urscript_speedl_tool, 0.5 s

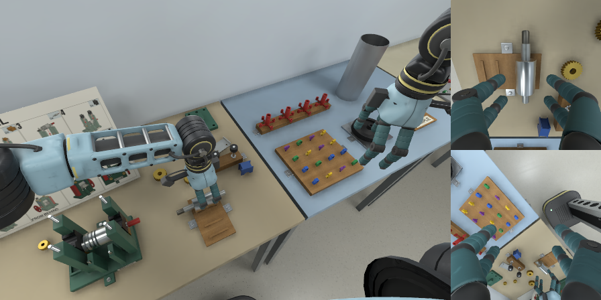R 304 355 302, 0 100 0, -24 0 -97, 83, tips 19 -50 131, 19 50 131, -19 50 131, -19 -50 131. L -61 548 291, 0 100 0, -44 0 90, 58, tips 19 37 131, 19 -37 131, -19 -37 131, -19 37 132. Base. Camera 1484, 0 78 62, 100 0 0

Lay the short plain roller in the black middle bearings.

speedl(in_tool([0.000, 0.000, 0.000, 0.00, 0.00, 0.00]), a=5) # right
rq_move(64) # right
set_thumb([0.000, 0.000, 0.000]) # right
set_index([0.000, 0.000, 0.000]) # right
set_middle([0.000, 0.000, 0.000]) # right
set_ring([0.000, 0.000, 0.000]) # right
speedl(in_tool([0.000, -0.002, 0.079, 0.00, 0.00, -0.02]), a=5) # left
rq_move(122) # left
set_thumb([0.000, 0.000, 0.000]) # left
set_index([0.000, 0.000, 0.000]) # left
set_middle([0.000, 0.000, 0.000]) # left
set_ring([0.000, 0.000, 0.000]) # left
set_base([0.000, 0.000, 0.000])
